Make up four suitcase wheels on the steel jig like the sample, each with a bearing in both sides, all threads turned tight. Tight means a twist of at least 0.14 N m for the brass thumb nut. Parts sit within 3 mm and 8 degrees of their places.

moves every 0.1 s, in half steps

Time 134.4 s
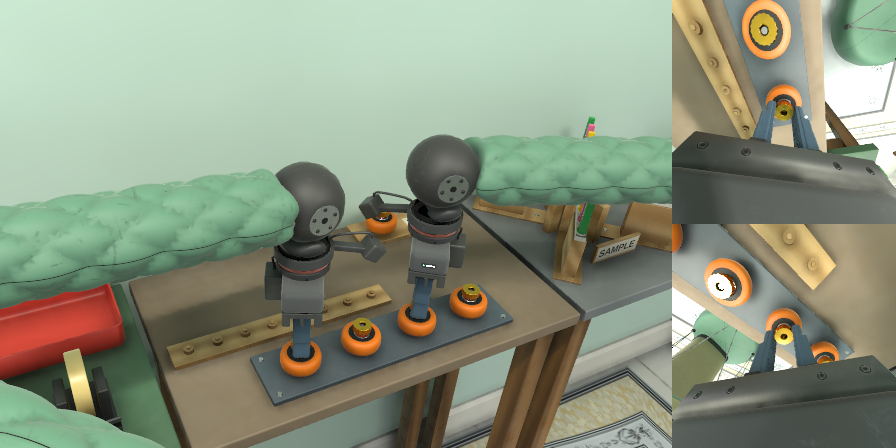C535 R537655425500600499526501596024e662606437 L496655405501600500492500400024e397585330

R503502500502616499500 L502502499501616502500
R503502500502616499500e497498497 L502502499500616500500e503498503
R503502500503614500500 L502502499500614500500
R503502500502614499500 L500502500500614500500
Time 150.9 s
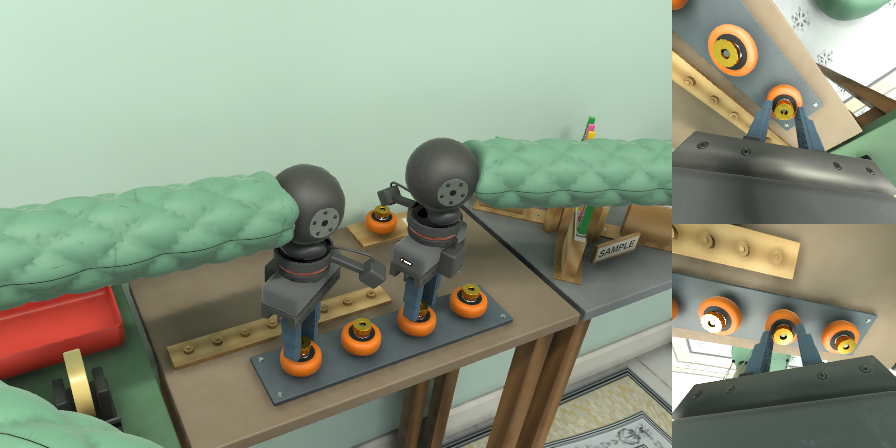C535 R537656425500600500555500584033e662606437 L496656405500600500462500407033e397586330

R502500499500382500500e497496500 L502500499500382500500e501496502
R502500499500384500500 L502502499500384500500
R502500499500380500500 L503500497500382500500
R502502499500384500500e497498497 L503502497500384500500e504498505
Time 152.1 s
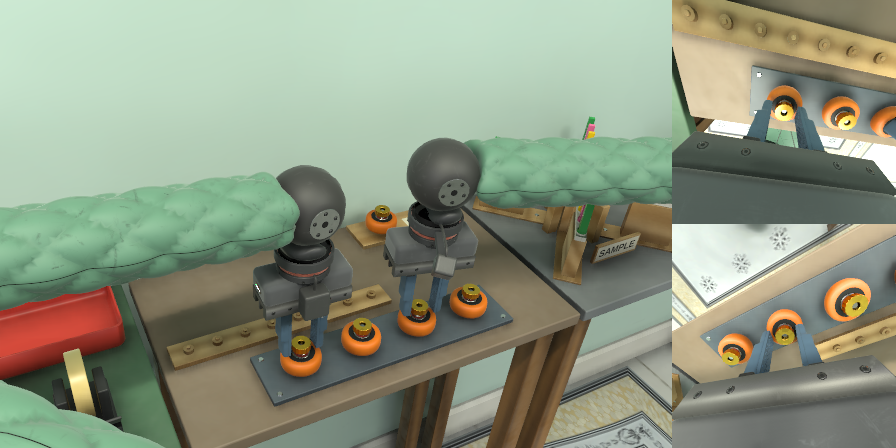C535 R537656425500600500406500466033e662605437 L496656405500600500586500551033e397585330

R502500499500382500500e497496497 L502500499500382500500e504494505
R502500499500382500500 L500500497500382500500
R502500499500398500500 L502500499500400500500
R502502499500442500500 L502502499500442500500
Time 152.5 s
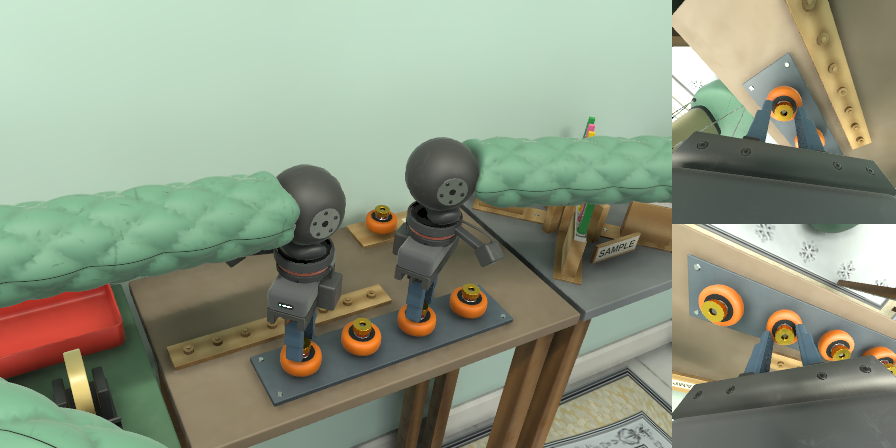C535 R537656425500600500458500409033e662605437 L496656405500600500525500597033e397585330

hold
hold
R503500497501500502477 L503500497500500500477
hold
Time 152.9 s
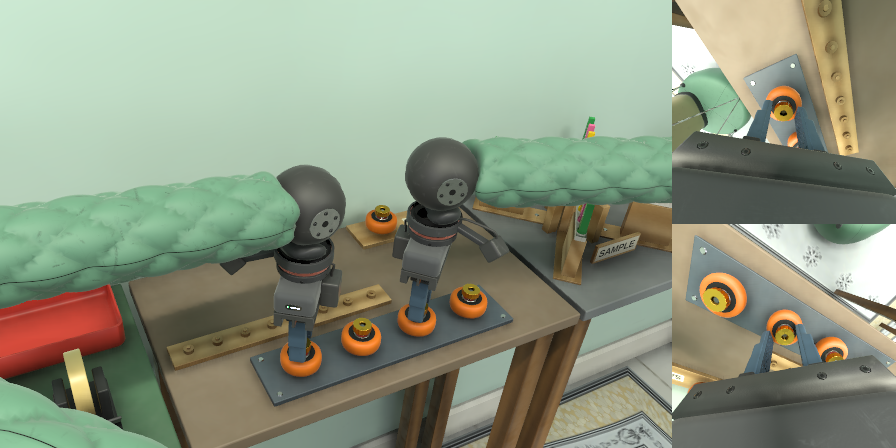C535 R537656425500600500466500406027e662605437 L496656405500600500516500599033e397585330

R502500499500500500500
hold
R502502499500504500500 L502500499500504500500
R502502499500538500500 L502500499500538500500e503492503
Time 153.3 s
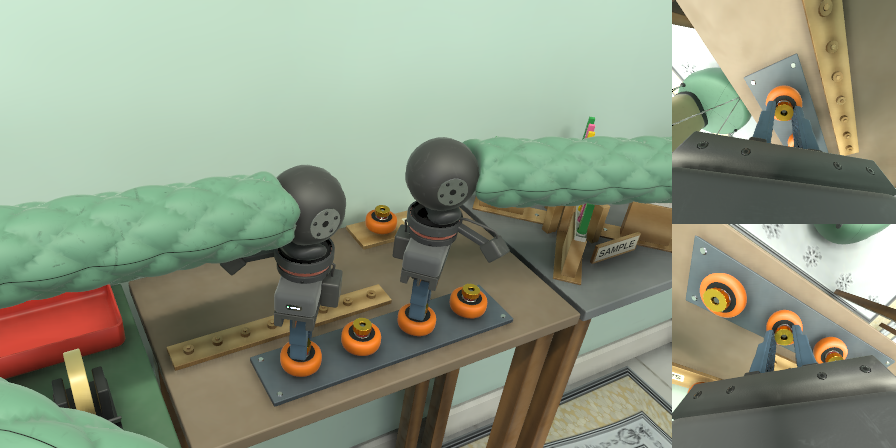C535 R537656425500600500466500406024e662605437 L496656405500600500516500599024e397585330

R502502499500582500500e496496501 L502500499500582500500
R502502499500610500500 L502500499500610500500e498500501
R502502499501618502500e500504500 L502500499500618500500
R502502499501618502500 L502500499500618500500
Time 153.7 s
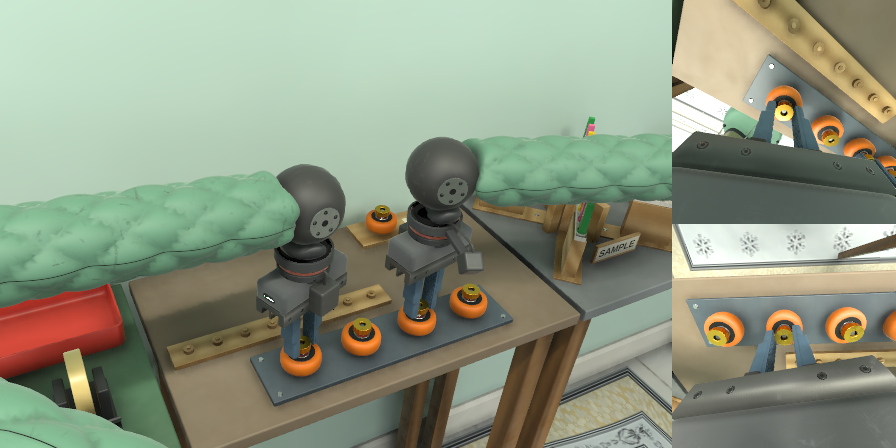C535 R537656425500600500415500447024e662604437 L496656405500600500574500568024e397584330

R502502499500620500500 L502502499501620502500e503500503
R502502499500602500500e493502501 L502500499501602502500
R502502499500570500500 L502500499500570500500e498500501
R502502499501548502500 L502500499500548500500
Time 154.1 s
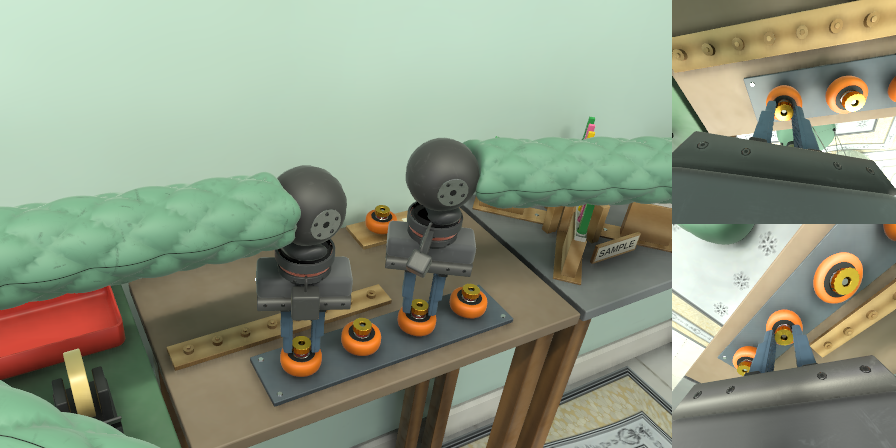C535 R537656425500600500401500514024e662605437 L496656405500600500600500504024e397585330

R502502499500540500500 L502500499500540500500
R502502499502538499500 L502502499501538502500
R502502499500538500500 L502500499500538500500
R502502499501544502500 L502500499500544500500
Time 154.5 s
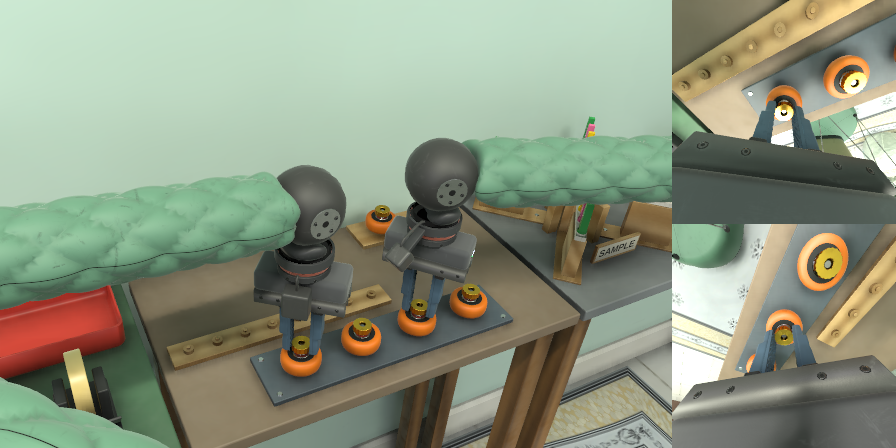C535 R537656425500600500409500541024e662604437 L496656405500600500597500476024e397585330

R503502500501572502500 L502500499500572500500e501496502
R503502500500600500500 L502500499501600502500
R503502500500614500500 L502500499501614502500
R502502499502616499500 L500500500500616500500e497502500
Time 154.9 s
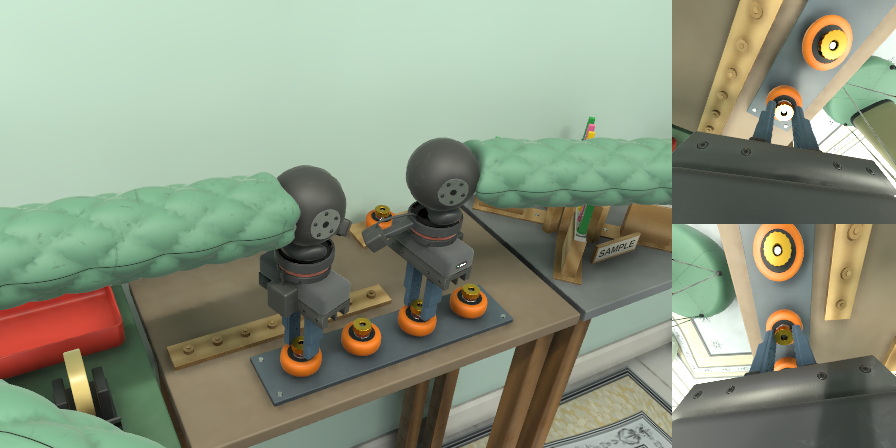C535 R537656425500600499450500587024e662606437 L496656405500600500565500424024e397586330

R502502499502618499500 L500500500500618500500
R503502500500618500500e497500503 L500500500501618502500e498498501
R503502500501620502500 L502500499503620500500
R503502500503618500500 L502500499503618500500e504498502
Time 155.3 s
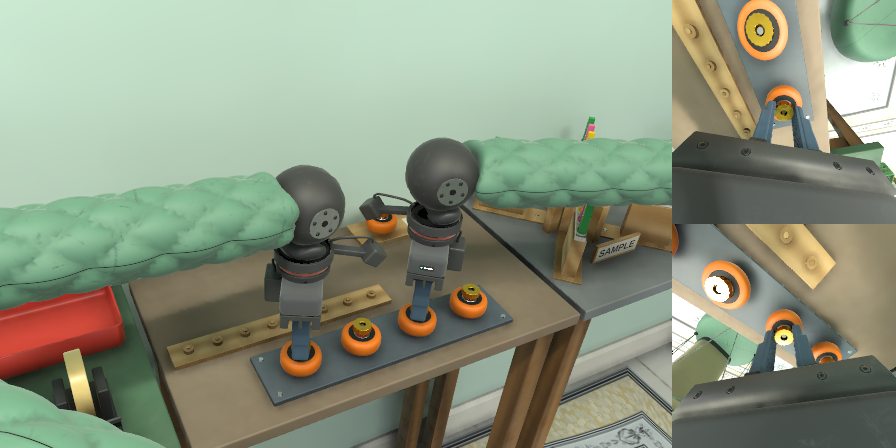C535 R537656425500600499530501595024e662606437 L496656405501600500488500401024e397586330

R503502500502620499500 L502500499500618500500
R503502500500618500500e500502500 L502500499500618500500
R503502500500618500500 L502500499500618500500
R503502500502618499500 L502500499503620500500
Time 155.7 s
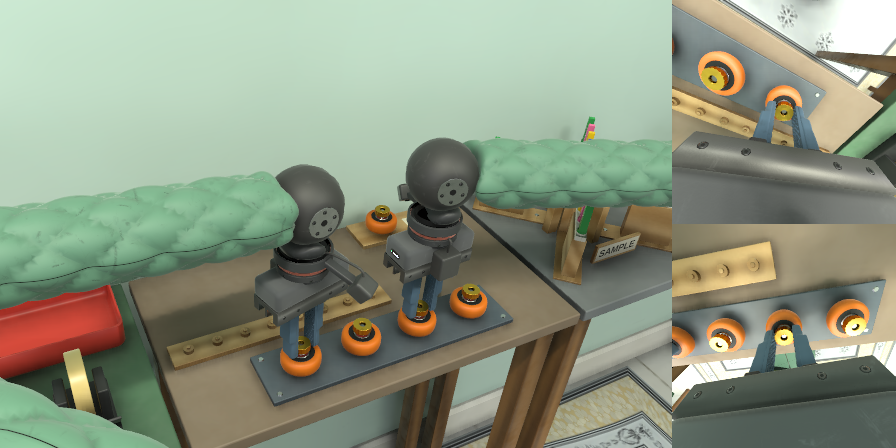C535 R537656425500600499591501542024e662607437 L496656405501600499419500442024e397585330

R503502500502620499500e496500501 L502500499503620500500
R503502500502618499500 L502500499500618500500e503500503
R504502499502618499500 L502500499500616500500
R504502499500618500500 L502500499500618500500
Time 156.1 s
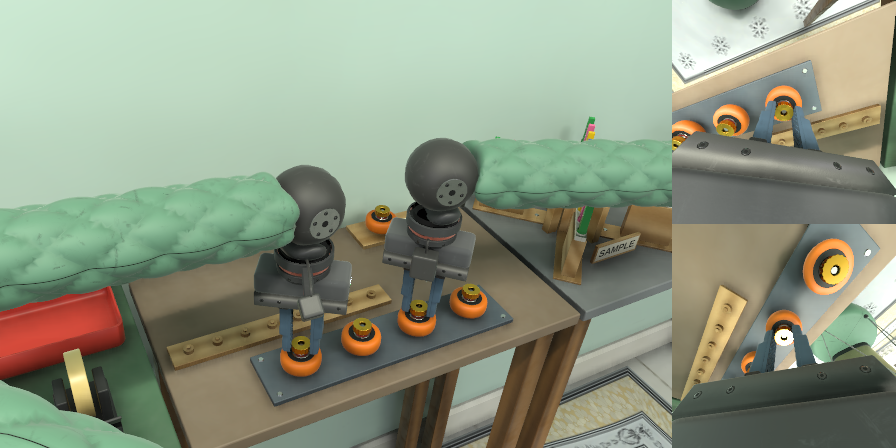C535 R537656425500600500592500461024e662607437 L496656405500600499402500521024e397586330

R503502497500602500500 L502500499500602500500e498502501
R502502499500558500500 L502500499501558502500
L502500499501520502500
hold
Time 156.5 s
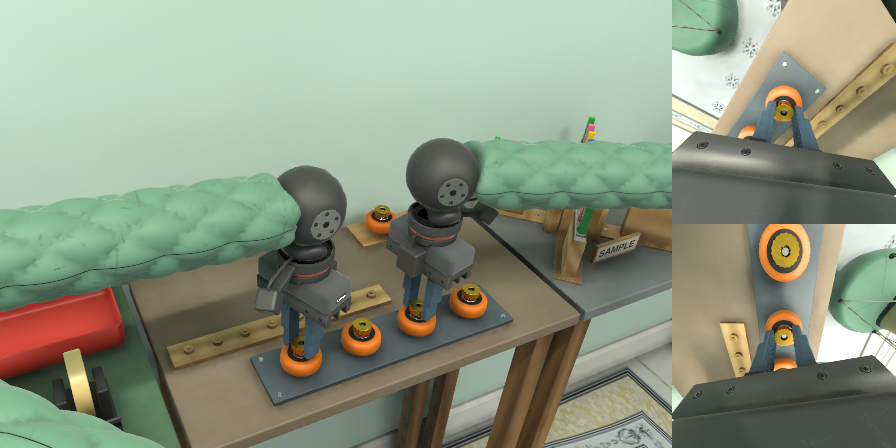C535 R537657425500600499565500424024e662608437 L496656405500600500422500563024e397586331

R502502499502500499500 L502500499500500500500
hold
hold
R503502497500500500510 L502500499500500500510
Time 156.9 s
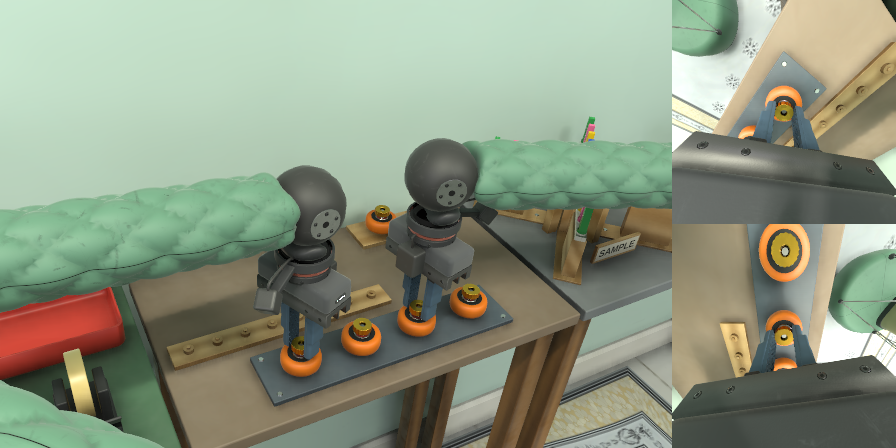C535 R537657425500600500565500424024e661608437 L496656405500600500422500563024e397586330

R504502499500500500509 L502500499500500500509
hold
R502500499
R500500497501482502500 L502500499500482500500
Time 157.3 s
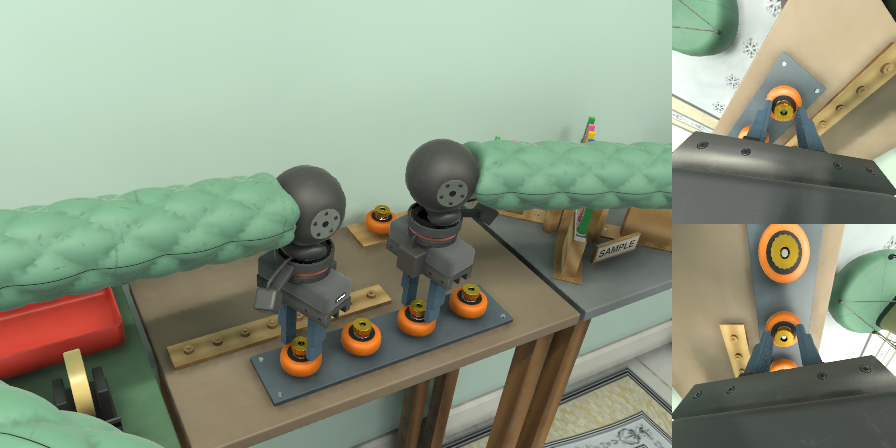C535 R537657425500600500565499424033e662608437 L496656405500600500422500563033e397586330

R502500499500440500500 L502502499500440500500
R502500499500404500500e497496500 L502502499500402500500e501496502
R502500499500384500500 L502502499500384500500
R502500499500382500500 L502498499501384502500
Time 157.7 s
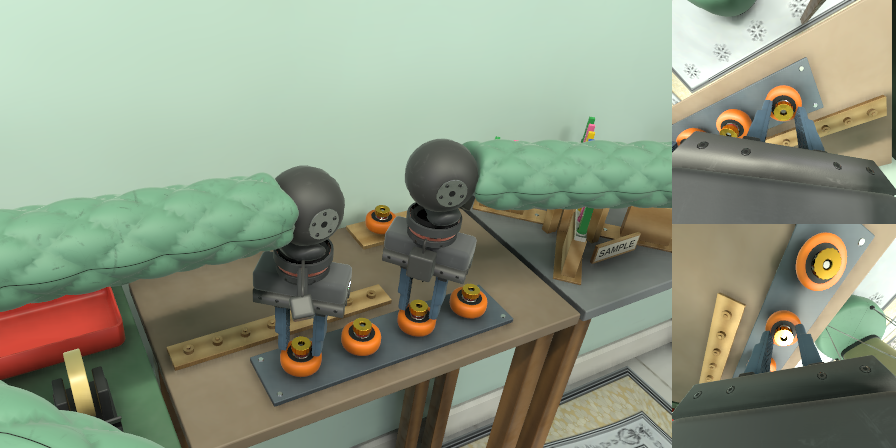C535 R537657425500600500596500471033e662607437 L496656405501600500401501511033e397586330

R502500499500382500500e496496498 L502500499501382502500e503496503
R502500499500382500500 L502500499500382500500
R503500497500384500500 L503500497500384500500
R502500499500382500500 L502502496500382500500e501500502
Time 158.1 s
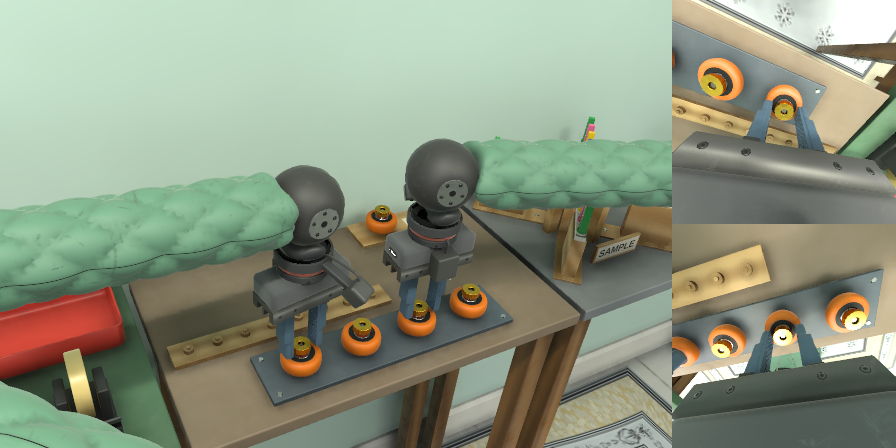C535 R537657425500600500585500552033e662607437 L496656405500600500425500433033e397586330

R502500499500384500500e497498500 L502500499500384500500
R502500499500382500500 L502498499500382500500
R502500499500382500500 L502500499500382500500
R502504499500384500500e498498501 L502504499500384500500
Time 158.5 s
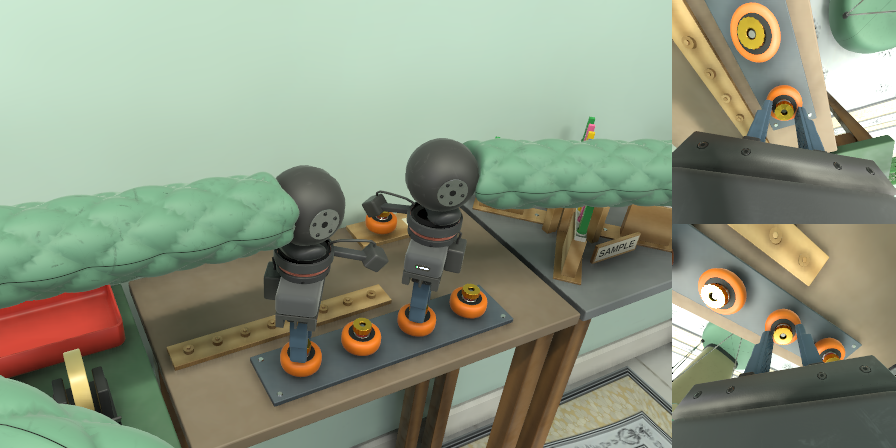C535 R537657425500600500519500598033e662607437 L496656405500600500499500400033e397585330

R502500499500384500500 L502500499500384500500e500504500
R502500499500384500500 L502500499500384500500
R502496499501380502500 L503496500500380500500e501488504
R503504497500380500500 L503504497498380501500
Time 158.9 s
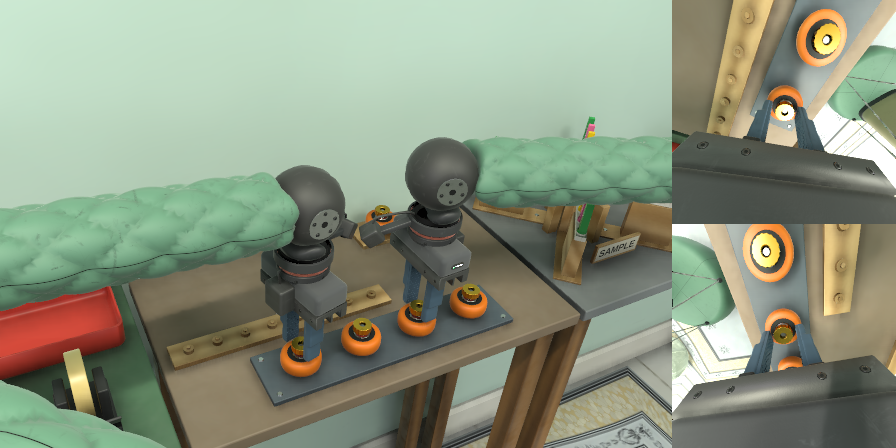C535 R537657425500600500442500581033e662605437 L496656405500600500572500431033e397586330

R502502499500382500500 L502500499500380500500e503496503
R502500499500384500500 L500500497500384500500
R500500497500380500500e497498500 L500500497500382500500e500498500
R502500499500382500500 L502500499500382500500
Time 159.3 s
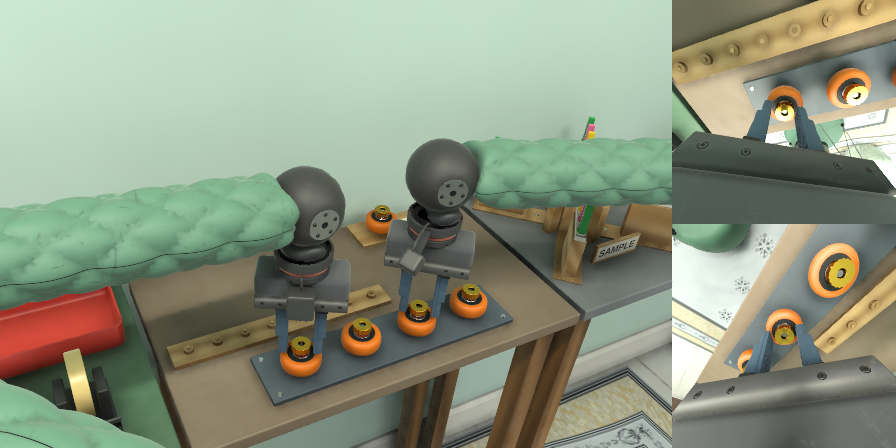C535 R537657425500600500401500510033e662605437 L496656405500600500600500508033e397585330

R502502499500384500500 L503500500500384500500e500498503
R502502499500382500500 L502502499500382500500
R502500499501382502500e498498501 L502500499500382500500e503494503
R502500499500382500500 L503500497500382500500
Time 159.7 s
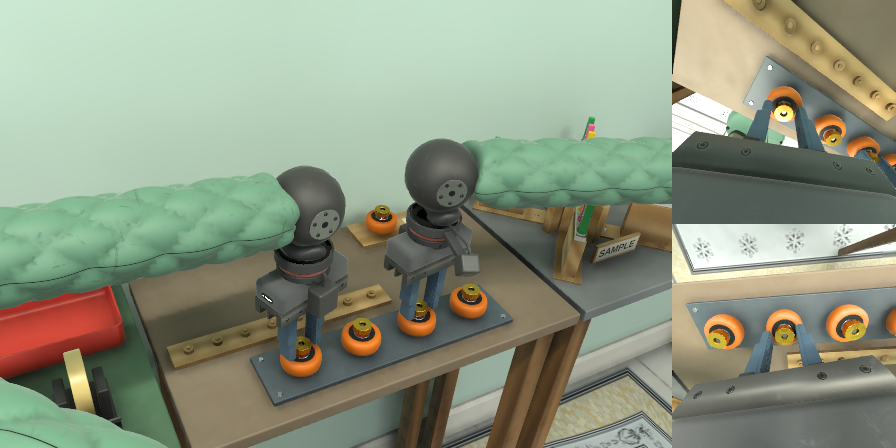C535 R537657425500600500425500434033e662605437 L496656405500600500562500579033e397585330

R503500497500392500500 L503498497501392502500
R503500497500432500500 L500502497500432500500
L502500499500474500500
R502500499500496500500 L502500499
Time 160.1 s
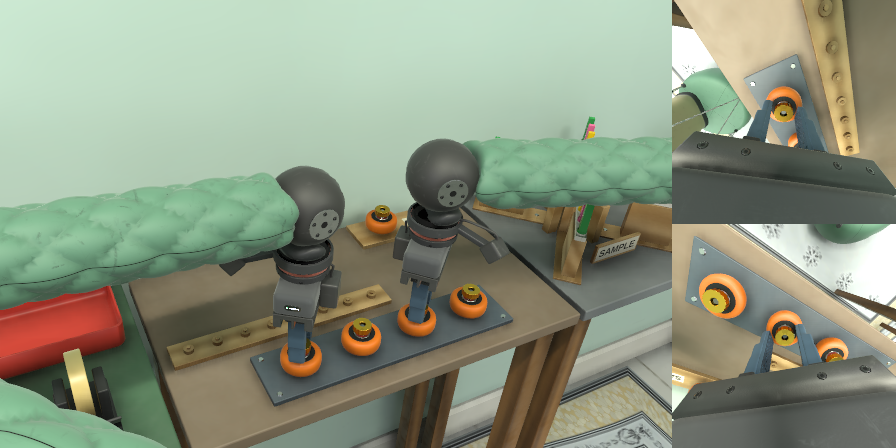C535 R537657425500600500466500406033e662605437 L496656405500600500515500599033e397585330

hold
hold
R502500499500500500477 L502500499500502500477
hold
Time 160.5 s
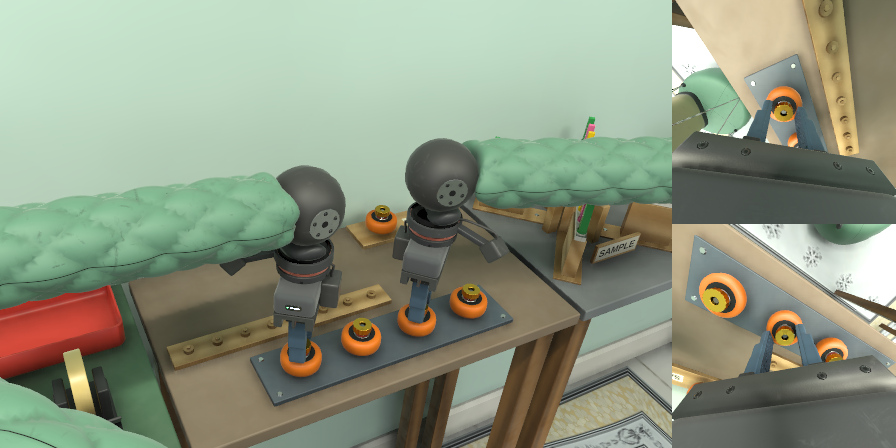C535 R537656425500600500467500406026e662605437 L496656405500600500516500599032e397585330

hold
R502502499
R502502499501512502500 L502500499501510502500
R502502499501552502500e500498500 L502500499500550500500e504492505
